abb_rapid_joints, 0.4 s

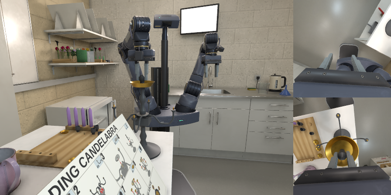R joints 2 25 15 54 -27 104 -147, 507 -280 1262, 0 0 -100, 46 89 0, 27. L joints -20 -11 8 103 -19 91 26, 304 197 1244, 12 0 -99, 0 -100 0, 60. Torso joints 573. Base. Camera 1269 -424 1330, -96 21 -20, 21 98 -1
T_ROB_R: MoveAbsJ [2.1,25.3,15.1,54.0,-26.7,104.1,-147.0], vmax, fine, tool0;
T_ROB_R: g_MoveTo 26.7;
T_ROB_L: MoveAbsJ [-19.9,-11.0,7.6,103.2,-19.3,90.9,26.5], vmax, fine, tool0;
T_ROB_L: g_MoveTo 60.2;
Set_torso [573.2];
Set_base [0.0,0.0,0.0];

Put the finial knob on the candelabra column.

T_ROB_R: MoveAbsJ [2.2,25.2,15.1,54.4,-26.8,103.8,-146.9], vmax, fine, tool0;
T_ROB_R: g_MoveTo 0.0;
